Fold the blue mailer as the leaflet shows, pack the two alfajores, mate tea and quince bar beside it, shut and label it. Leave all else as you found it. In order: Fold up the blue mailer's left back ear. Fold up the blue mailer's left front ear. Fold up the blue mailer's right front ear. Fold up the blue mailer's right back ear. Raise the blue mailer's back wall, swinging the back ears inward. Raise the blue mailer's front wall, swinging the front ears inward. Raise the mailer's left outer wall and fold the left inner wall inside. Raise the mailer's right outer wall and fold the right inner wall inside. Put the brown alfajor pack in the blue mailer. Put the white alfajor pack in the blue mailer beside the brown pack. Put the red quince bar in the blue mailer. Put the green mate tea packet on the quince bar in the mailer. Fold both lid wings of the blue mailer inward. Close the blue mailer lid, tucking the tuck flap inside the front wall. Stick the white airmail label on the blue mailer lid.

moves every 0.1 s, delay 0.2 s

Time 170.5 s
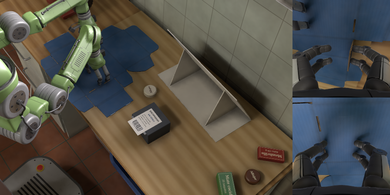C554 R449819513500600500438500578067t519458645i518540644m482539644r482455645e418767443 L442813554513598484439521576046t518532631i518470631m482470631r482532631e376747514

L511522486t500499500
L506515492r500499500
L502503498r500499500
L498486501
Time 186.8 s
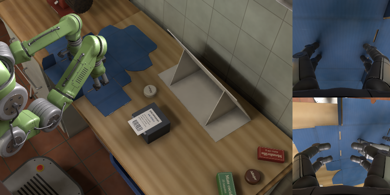C554 R451805495486598516439479576046t519469631i518531631m482531631r482469631e415768426 L428819529501600501438500578112t518564647i518436647m482436646r482564647e361765491

R518506506
hold
hold
hold
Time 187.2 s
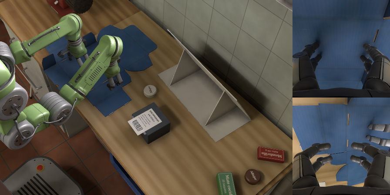C554 R463808498486598516439479576046t519469631i518531631m482531631r482469631e424768432 L428819528501600501438500578112t518564646i518436647m482436646r482564646e361765491

R501502502
R504503503
R519508508 Lt500497501
R535514514
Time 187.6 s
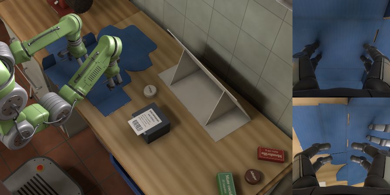C554 R463808498487598516439479576046t519469631i518531631m482531631r482469631e423768432 L428819528501600501438500578112t518564646i518436647m482436646r482564646e361765491

R544517518
R541520518
R526526512
R509529506
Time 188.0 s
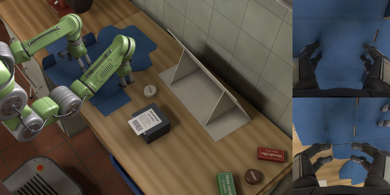C554 R477814503486598515439479576046t519469631i518531631m482531631r482469631e432767438 L428819528501600501438500578112t518564646i518436647m482436646r482564646e361765491

R499521505 Li500505501
R495508508
R494504509 Lr500496502
R494502509r500499501
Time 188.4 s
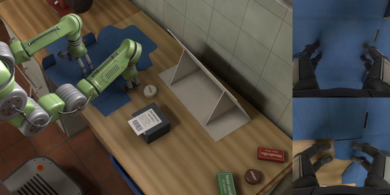C554 R480822506487598516439479576046t519469630i518531631m482531631r482470630e436768442 L428819528501600501438500578112t518564646i518436646m482436646r482564646e361765491

R495497507
R496491506 Li500504502
R496486507t500503500 Lr500495502
R495485508t500505499r500503499
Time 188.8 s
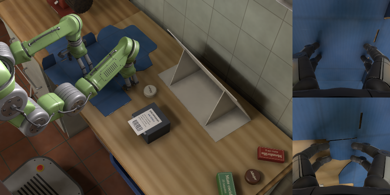C554 R479821508487598515439480576049t519466631i518531631m482531631r482467631e435768443 L428819528501600501438500578112t518565646i518437646m482436646r482565647e361765491

R494486509r500504499 Lt500495502i500503503r500494502
R494488509t500507498r500505498
R500492501t500508498r500506498
R507500492 Lt500495501
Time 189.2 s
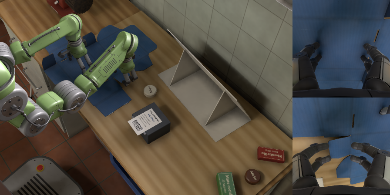C554 R478815510487598516439480576050t519465632i518531631m482531631r482466632e435765444 L428819528501600501438500578112t518565647i518437647m482436646r482565647e361765491

R510510489r500502500 Li500503501r500494501
R510517491t500498500r500499500 Li500503501
R506523495t500497501r500498501
R502524499
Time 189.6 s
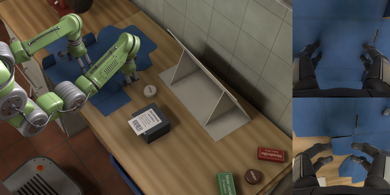C554 R480816506487598516439479576043t519472630i518531631m482531631r482471630e436765442 L428819529501600501438500578112t518563647i518435647m482436646r482563647e361764491

R495516508 Lt500497500
R491505514
R492503511t500499500 Li500504501
R496503506 Lr500495501
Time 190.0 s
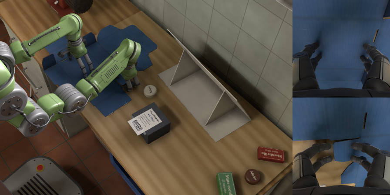C554 R479822508487598516439480576046t519469630i518531631m482531631r482469630e435768442 L428819529501600501438500578112t518564647i518436647m482436646r482564646e361765491

hold
hold
R495499507t500500501 Li500504502r500495502
R490494513
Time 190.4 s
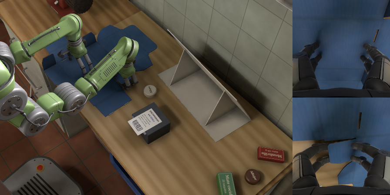C554 R478822509487598516439480576046t519469630i518531631m482531631r482469630e435768443 L428819529501600501438500578112t518564646i518436646m482436646r482564646e361765491

R489487516
R489482516
R487481519t500501499 Lt500497501
R485484521
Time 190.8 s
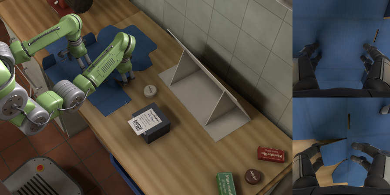C554 R474819513487598516439480576047t519468631i518531631m482531631r482468631e434766445 L428819529501600501438500578112t518564646i518436646m482436646r482564646e361765491

R483490523
R482498524r500501499 Lt500497501i500504502r500495502
R482505524r500502499 Lt500497501
R484512523r500501500 Lt500497501
